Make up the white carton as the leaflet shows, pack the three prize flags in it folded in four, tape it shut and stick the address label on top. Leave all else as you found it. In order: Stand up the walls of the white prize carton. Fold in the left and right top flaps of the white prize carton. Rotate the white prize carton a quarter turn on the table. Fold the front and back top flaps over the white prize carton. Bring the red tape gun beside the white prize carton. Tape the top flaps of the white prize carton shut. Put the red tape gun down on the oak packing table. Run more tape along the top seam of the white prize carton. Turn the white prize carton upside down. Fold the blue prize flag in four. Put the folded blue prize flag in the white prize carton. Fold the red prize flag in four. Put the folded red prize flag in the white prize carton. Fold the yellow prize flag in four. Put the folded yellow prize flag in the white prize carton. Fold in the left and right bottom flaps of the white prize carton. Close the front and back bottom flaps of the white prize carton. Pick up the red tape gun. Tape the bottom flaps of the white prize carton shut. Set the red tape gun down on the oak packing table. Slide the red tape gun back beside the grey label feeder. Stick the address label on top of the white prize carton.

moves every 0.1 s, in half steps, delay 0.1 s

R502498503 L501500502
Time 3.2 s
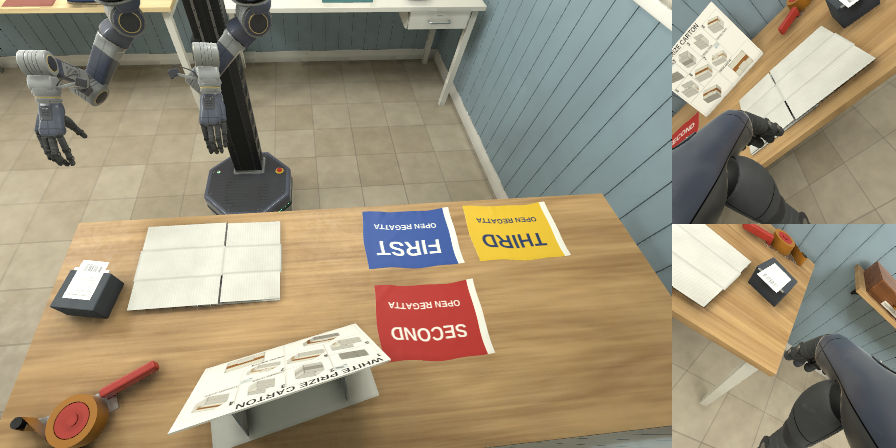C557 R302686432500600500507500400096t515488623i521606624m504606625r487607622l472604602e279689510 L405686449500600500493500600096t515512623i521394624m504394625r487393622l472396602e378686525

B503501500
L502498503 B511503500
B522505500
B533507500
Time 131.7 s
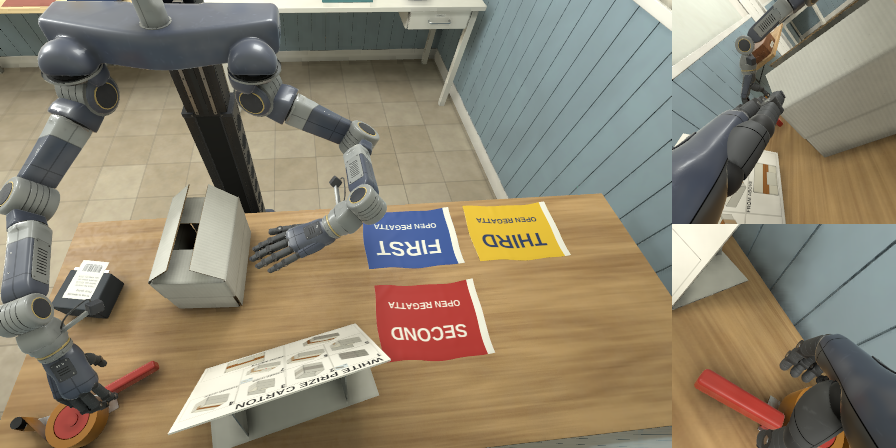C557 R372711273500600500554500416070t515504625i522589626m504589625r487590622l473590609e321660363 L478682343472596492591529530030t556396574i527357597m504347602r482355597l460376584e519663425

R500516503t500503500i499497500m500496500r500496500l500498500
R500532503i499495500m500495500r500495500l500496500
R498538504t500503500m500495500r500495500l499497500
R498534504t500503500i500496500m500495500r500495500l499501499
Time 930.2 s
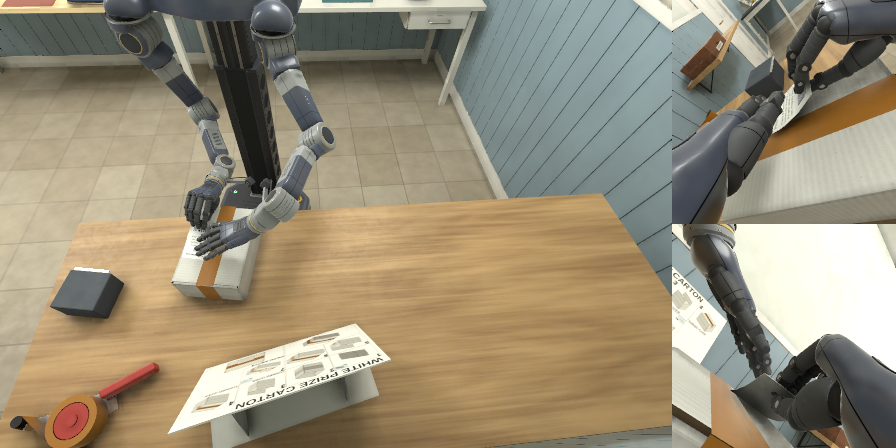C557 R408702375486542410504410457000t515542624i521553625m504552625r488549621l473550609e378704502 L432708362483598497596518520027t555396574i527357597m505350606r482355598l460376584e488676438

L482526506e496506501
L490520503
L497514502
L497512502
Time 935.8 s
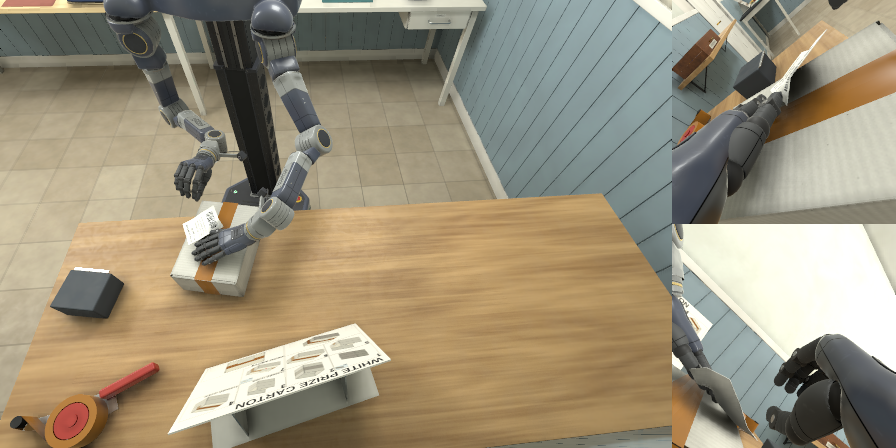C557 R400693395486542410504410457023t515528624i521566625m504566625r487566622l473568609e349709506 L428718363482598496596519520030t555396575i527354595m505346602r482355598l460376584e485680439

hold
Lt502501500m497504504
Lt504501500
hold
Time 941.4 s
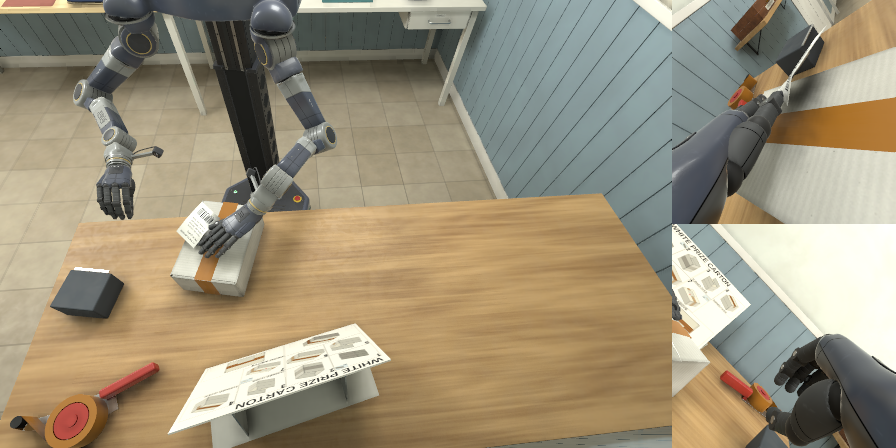C557 R360690375512568428535429439025t515527624i521567625m504567625r487567622l473569609e292677486 L430714369484597481578524557030t556396574i527354595m505347602r482355598l460376584e490693460

R507514510520476507500e466362443 L501502514497482502500
R507514510520476507500 L501502514496480501500
R510514510522474509500 L499504516496480501500
R510514510522474509500 L498502514497480502500
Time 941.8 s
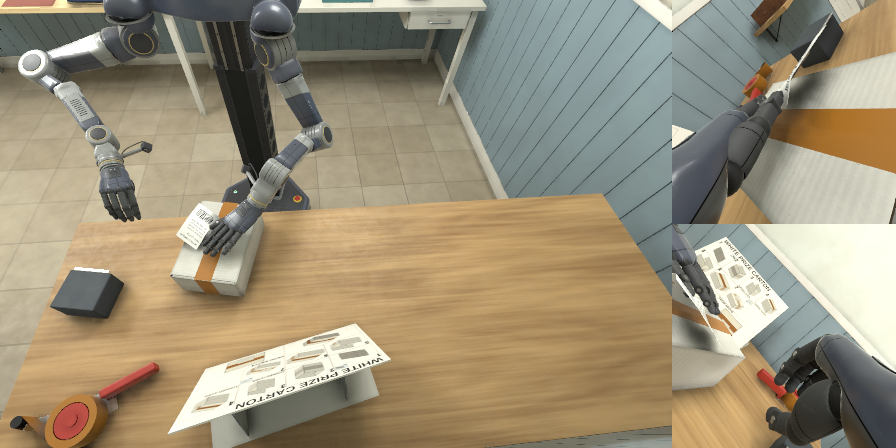C557 R362694378520580443551442436025t515527624i521567625m504567625r487567622l473569609e283648474 L430715372485596476568527568030t556396574i527354595m505347602r482355598l460376584e486699467

R509514508520476507500 L500502513497480502500
R510514507520476507500 L500504513496480501500
R512514509522474509500e522458463 L498504514496480501500
R510516510520474510500 L498502514497480502500t500500501
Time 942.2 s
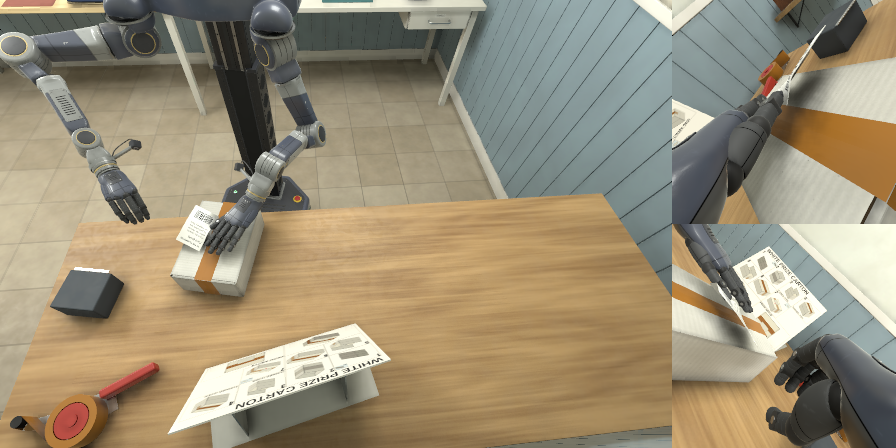C557 R364698380524589461566456439025t515527624i521567625m504567625r487567622l473569609e286632466 L430716375488595471556530577030t556396574i527354595m505347602r482355598l460376584e480703475

R510516510519476508500 L498502514497480502500
R512514509520476507500e521496469 L498504514496482501500t501501500
R509512508518480507500e518504474 L498502511496486501500t499500500
Re507506490 L499500506498492501500t495498500
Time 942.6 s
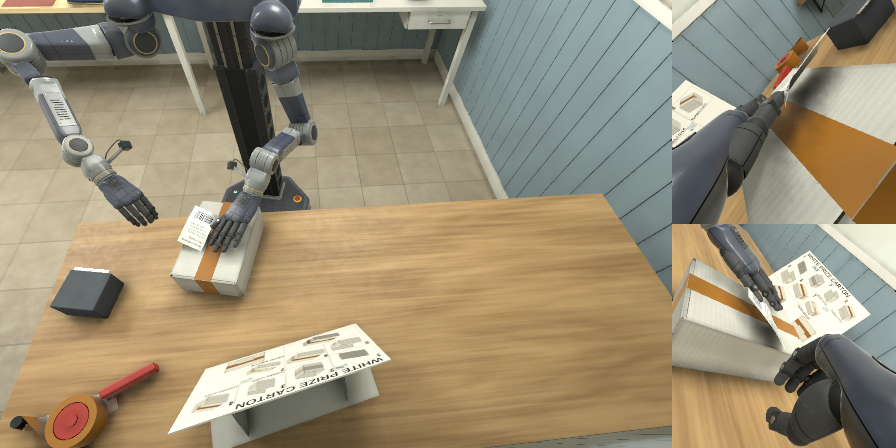C557 R367702382524595481580469448025t515527624i521567625m504567625r487567622l473569609e290628459 L430716377491594467544533584031t557397575i527354595m505347602r482355598l460376584e472707482

R502500503 Lt493497500
Lt498499500
hold
hold
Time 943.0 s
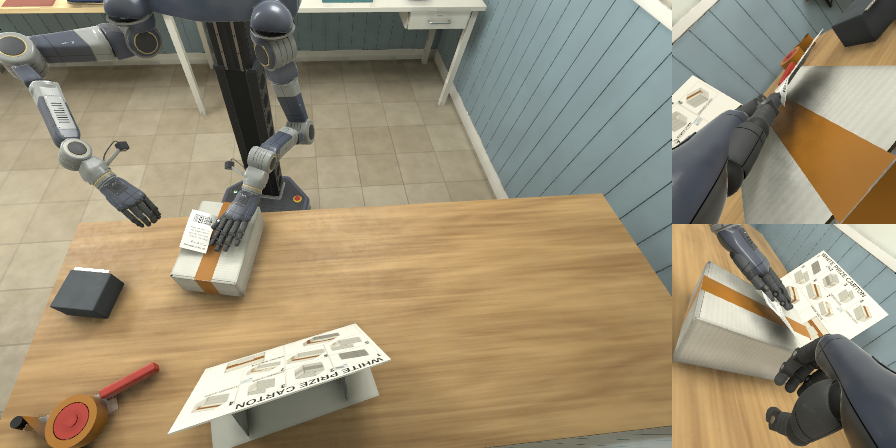C557 R367703383523596485582472450025t515527624i521567625m504567625r487567622l473569609e291629458 L430716377492594466540534585029t552395575i527354595m505347602r482355598l460376584e470708483

Lt502501500
L502502503t503501499
hold
L501500502
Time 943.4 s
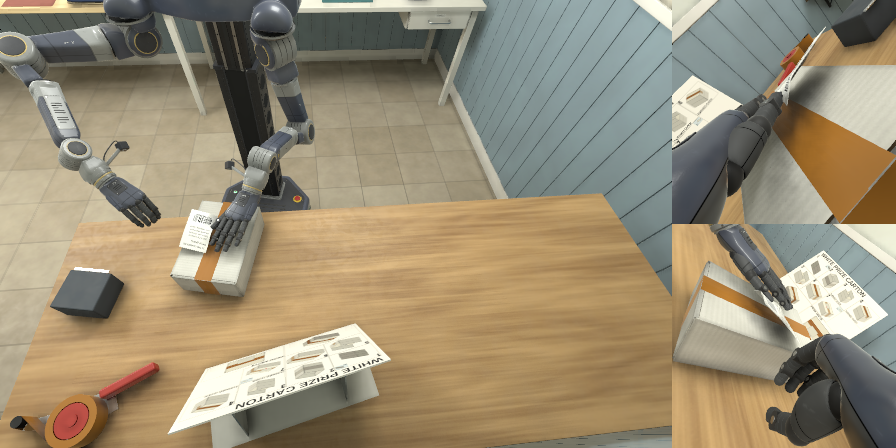C557 R367703383523596485582472450025t515527624i521567625m504567625r487567622l473569609e291629458 L430717378492594466541534585030t555396575i527354595m505347602r482355598l460376584e470708484

hold
hold
hold
Rt512504501i500511501m500504502r500501500
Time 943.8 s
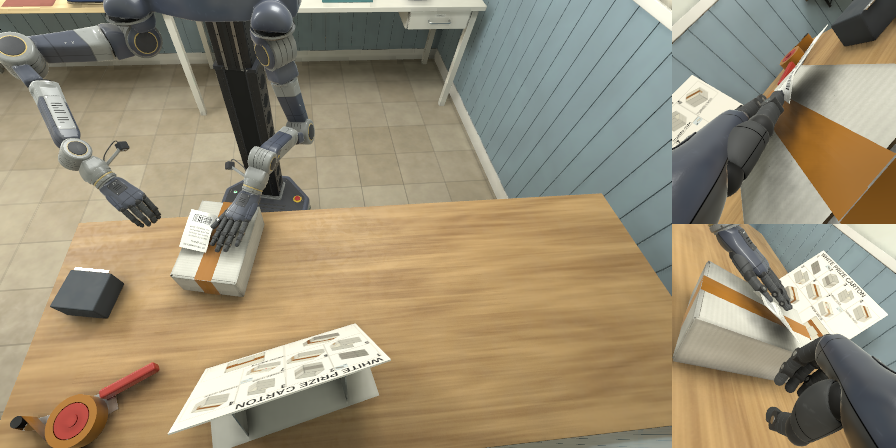C557 R367703383523596485582472450025t515527624i521567625m504567625r487567622l473569609e291629458 L430717378492594466541534585031t556396574i527354595m505347602r482355598l460376584e470708484

Rt537522494i502532499m499525505r499512502l499503500
Rt549541479i504556488m500557497r497538500l495515499 Lt500500501
Rt537555463i505560475m500570482r496562487l491532493
Rt505556456m501552478r497558477l490541484 Lt499500501
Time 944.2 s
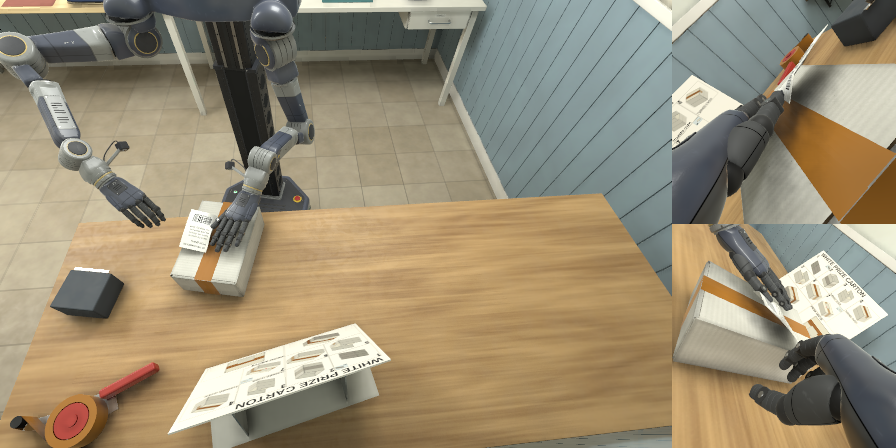C557 R367703383523596485582472450036t552547619i523601624m503595630r486583624l471575609e291629458 L430717378492594466541534585031t557396574i527354595m505347602r482355598l460376584e470708484

Rt489539468r498534480l493535479
R501500502t489519484i500504495m500510491r499513489
Rt493506495i500503496m500508492r499507493l499508492 Lt499500500
Rt497501501l499504496 L501500502
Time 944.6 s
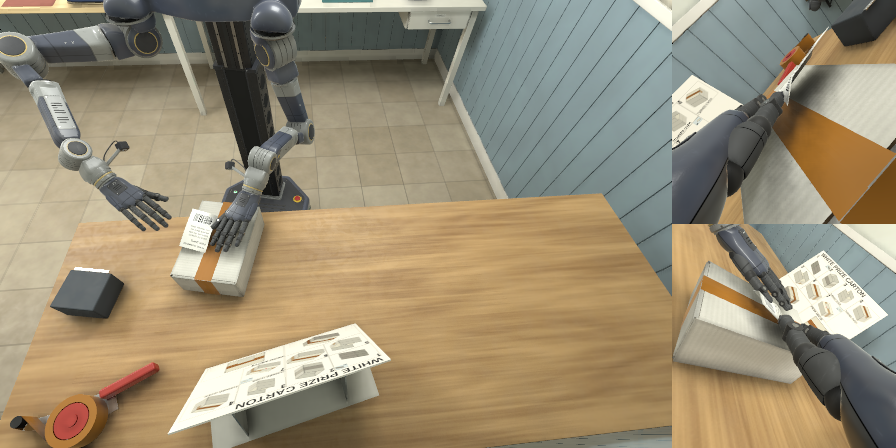C557 R367703383523596485582472450026t559603574i527640602m504648608r483640602l461619589e291629458 L430717378492594466541534585031t556396575i527354595m505347602r482355598l460376584e470708484

Rt498500501i500503496m500503497 L500502503499498498500t500499499
L500506503t499499499
Ri500501499l500501498 L498508504500496500500t500499499
L498508504500496500500
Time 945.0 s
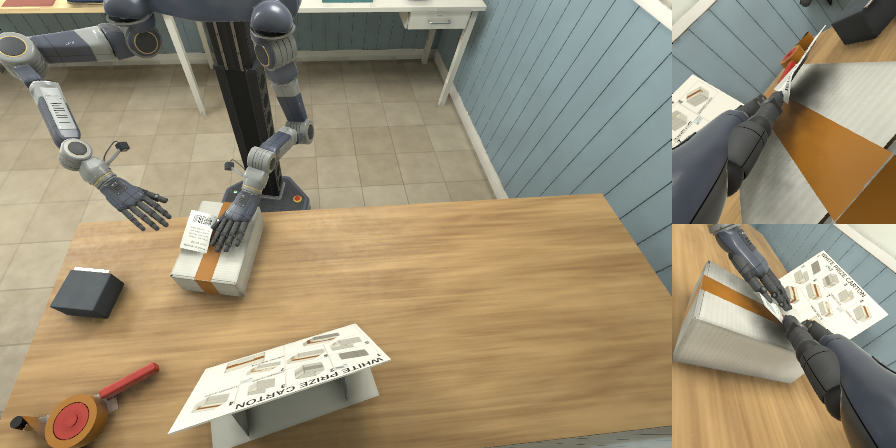C557 R367703383523596485582472450030t555604574i527643597m504654602r482645598l460623585e291629458 L430718378493594466540534585030t555396574i527354595m505347602r482355598l460376584e469708485

L498508504499496498500
Rl500501499 L500508503499496498500t501501500
L500508503499496498500
L498508504t500501501
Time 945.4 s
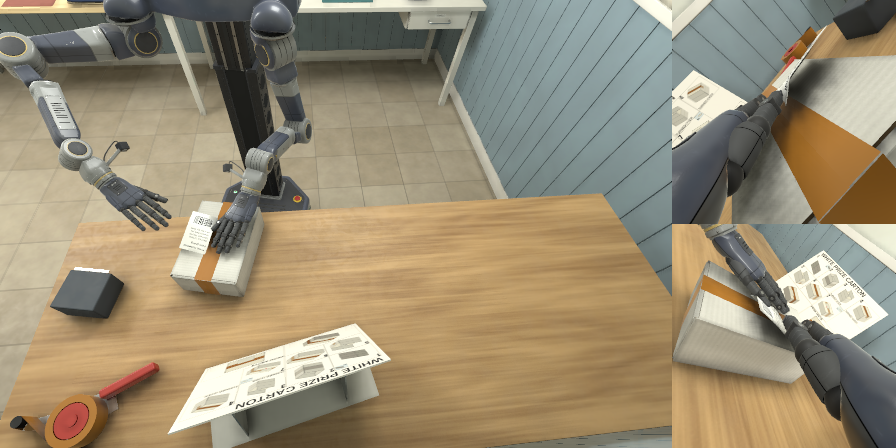C557 R367703383523596485582472450030t555604574i527643597m504654602r482645598l460622586e291629458 L429720378495594465538534586030t555396574i527354595m505347602r482355598l460376584e468708486

Rl500501498 L498504504500498500500t499500501
hold
hold
Rl500501499 Lt501500500
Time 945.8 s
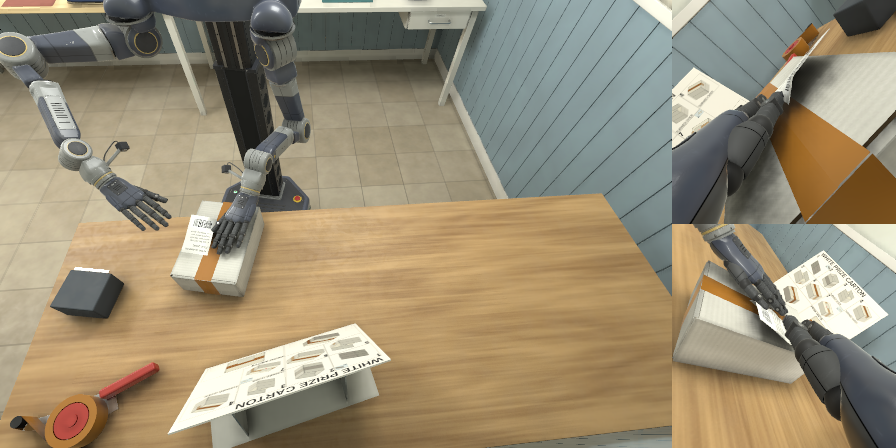C557 R367703383523596485582472450030t555604574i527643597m504654602r482645598l461622587e291629458 L429721378495594465536534587030t555396575i527354595m505347602r482355598l460376584e466709487

hold
Rl499502498 L503498500
Rl499502498 Lt501500500
hold
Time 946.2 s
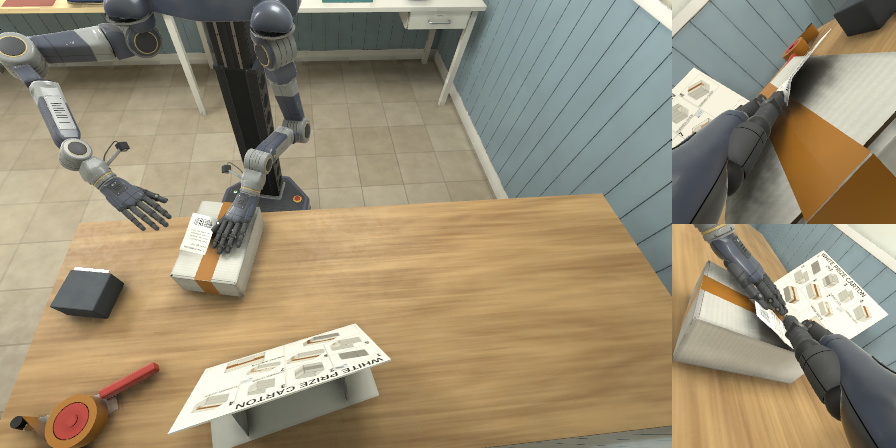C557 R367703383523596485582472450030t555604574i527643597m504654602r482645598l460623585e291629458 L429721378495594465536534587031t556396575i527354595m505347602r482355598l460376584e467709487

Lt501500499
Rl500499500 Lt500500499
Rl500499501
Lt499500500
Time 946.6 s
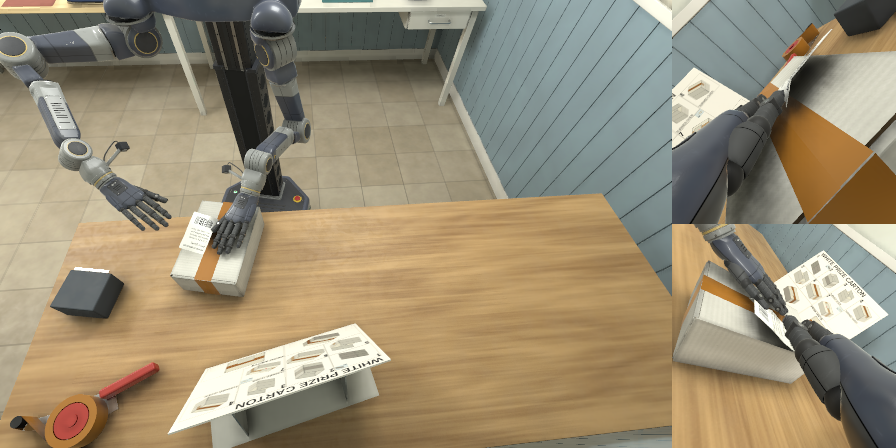C557 R367703383523596485582472450030t555604574i527643597m504654602r482645598l460624584e291629458 L429721378496594465536534587031t557396574i527354595m505347602r482355598l460376584e467709487

Lt498500500
Lt499500500
L501494502t497499501
L502486503t499500501
